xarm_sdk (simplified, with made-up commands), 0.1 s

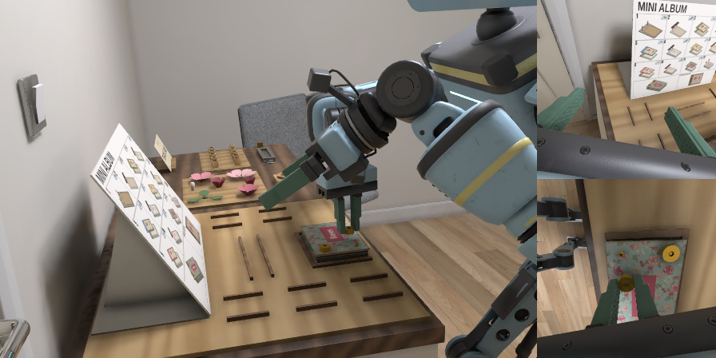R 408 8 62, 0 -1 -100, 96 28 -1, 21. L 557 310 257, 77 -27 -58, -34 -94 -1, 110. Base. Camera 604 1015 482, -4 -96 -29, -100 6 -7
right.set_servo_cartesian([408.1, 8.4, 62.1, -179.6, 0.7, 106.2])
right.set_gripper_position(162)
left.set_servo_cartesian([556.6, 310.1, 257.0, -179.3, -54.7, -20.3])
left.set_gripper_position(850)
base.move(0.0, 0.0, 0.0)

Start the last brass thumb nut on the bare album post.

right.set_servo_cartesian([405.7, 25.2, 62.1, -179.4, 0.2, 109.7])
right.set_gripper_position(0)
left.set_servo_cartesian([556.6, 310.1, 257.0, -179.4, -54.7, -20.3])
base.move(-0.1, -0.1, 0.0)
